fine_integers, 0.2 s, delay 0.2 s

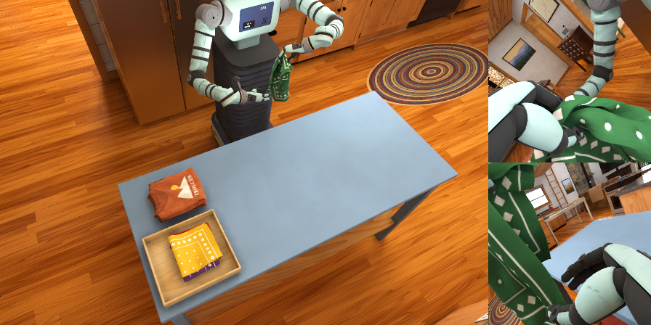R 455 -131 1017, -48 82 -31, 86 51 0, 31, tips 12 17 104, 18 61 105, 3 61 105. L 459 -48 1162, -12 -26 -96, 42 86 -29, 0, tips 13 -36 103, 18 -48 105, 3 -47 104. Base. Camera 1439 -755 2098, -50 27 -82, 44 90 3
45474,-13056,101667,-9654,-16904,-7055,3084,1229,1739,10433,1754,6107,10540,328,6058,10519,45875,-4820,116201,-6846,-29699,4399,0,1330,-3579,10265,1797,-4802,10486,344,-4689,10433,0,0,0

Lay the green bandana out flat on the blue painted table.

44630,-11592,101075,-9649,-16895,-7052,3068,1219,1754,10433,1757,6101,10543,326,6051,10522,45876,-4838,116210,-6847,-29700,4397,0,1457,-4855,9743,1703,-3709,10052,371,-4234,10228,10,10,1
